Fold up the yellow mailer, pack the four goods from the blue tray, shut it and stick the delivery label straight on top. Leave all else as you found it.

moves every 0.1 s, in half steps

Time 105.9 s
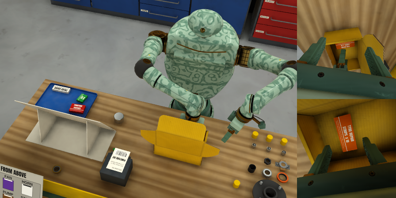C547 R554813477495598483405500530064e500749531 L594784460472596500442483420081e663733508

R423438542502526501500
R399474552500532500507
R386494558500536500500
R383500558503540499506
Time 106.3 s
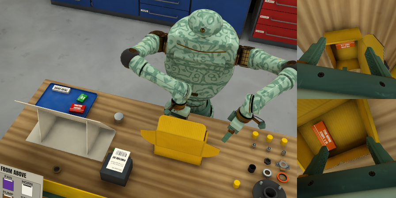C547 R537804486492598484412501547078e482742541 L594784460472596500442483420081e663733508

R381502557503540499500e408504564
R381502557502538501503e414508570
R381500557502538501500
R380500556502540501500
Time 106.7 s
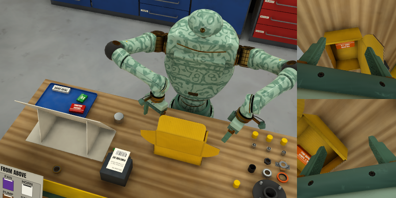C547 R509804499488598487432501573087e463743556 L594785460472596500442483420081e663733508

R382500553502538501500
R379502551502538501500
R379502551502538501500
R377502549502536501500
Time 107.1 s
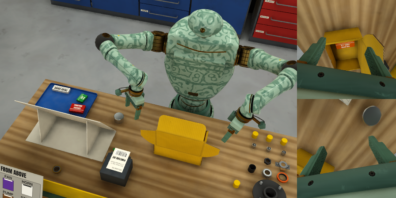C547 R483804510485599492455501589087e451746575 L594784460472596500442483420081e663733508

R381502547502536501500
R380504549502536501500
R380506549501534503500
R377508549501534503500
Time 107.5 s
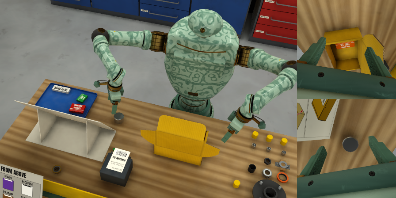C547 R457805520484599496479501598087e444751592 L594784460472596500442483420081e663733508

R379512551502534501500
R379514551502534501500
R381514550501532503500
R384516550501530503500
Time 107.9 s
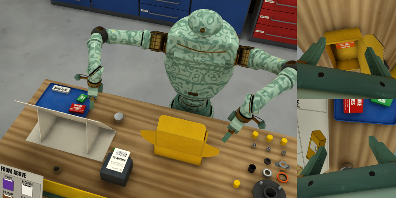C547 R431808531483599500503500600087e442757603 L594784460472596500442483420081e663733508

R399514542502526501500
R422510534502520501500
R451506522501512503500
R479504510501506503500
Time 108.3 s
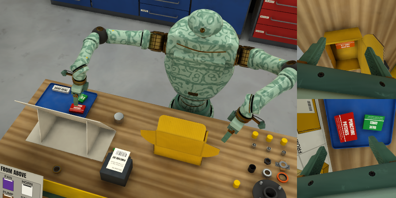C547 R415810538484599503518500598087e442760606 L594784460473596500442483420081e663733508

hold
hold
R499502502500500500492
R497520501
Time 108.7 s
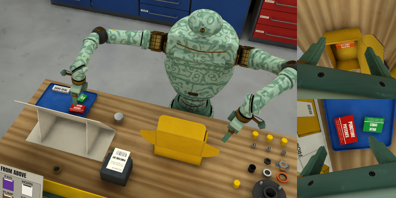C547 R414810538483599503519500598079e442760606 L594784460473596500442483420081e663733508

R494542501500500500488
R492560502
R491568503
R495562504499502502500
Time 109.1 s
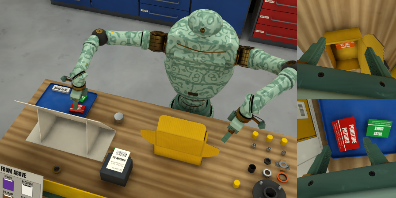C547 R412822538483599504519499598067e442763606 L594784460473596500442483420081e663733508

R499552502
R500542500
R500536500500500500497
R499520502500500500497
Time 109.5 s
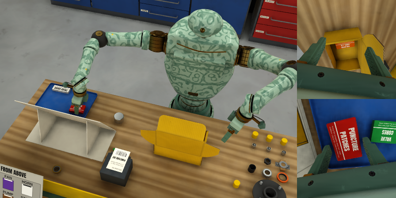C547 R412832538483598504520500598064e441765604 L594784460473596500442483420081e663733508

R501506503
hold
R502498501498498499483
R500498500
